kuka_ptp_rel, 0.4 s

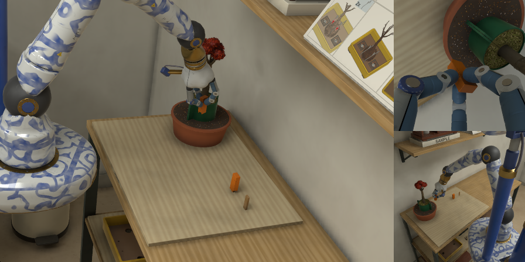R joints -18 21 16 109 7 29 -29, 479 305 184, 23 33 -91, 52 75 40, 9, tips 0 -10 146, 12 7 146, -11 6 146. Torso joints 585. Base. Camera 440 -1360 1071, 2 86 -51, 99 6 14

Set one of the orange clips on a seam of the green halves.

PTP_REL {A1 -13.44, A2 -1.79, A3 -5.73, A4 0.73, A5 -7.11, A6 -1.95, A7 19.70}
GRIP(0.0)
SET_thumb({thumb_x 0.0, thumb_y -1.2, thumb_z 0.9})
SET_index({index_x 2.4, index_y 1.4, index_z 2.0})
SET_middle({middle_x -1.4, middle_y 1.0, middle_z 1.4})
